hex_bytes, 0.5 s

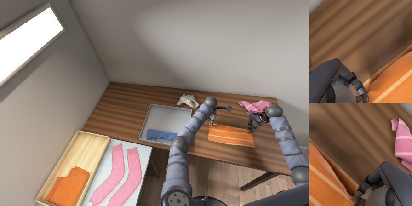R 487 942 454, -14 89 -44, 6 45 89, 0, tips 13 40 123, 18 50 123, 6 45 63, -10 43 56, -22 42 51. L 262 943 523, -8 88 -46, -36 -46 -81, 0, tips 16 -40 124, 17 -52 124, 6 -45 63, -10 -43 56, -22 -42 51. Base. Camera 972, -11 78 61, 99 14 0

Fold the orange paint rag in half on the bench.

7EE83C7F383C7ED80BFD37CB64A8B87AE9A38C38017EF86D8037DE8648057DD8537F47BB7FC7CC7FD7FBFB57D19B98B57B664E8CA80080F86880B82C87180081C860800800800
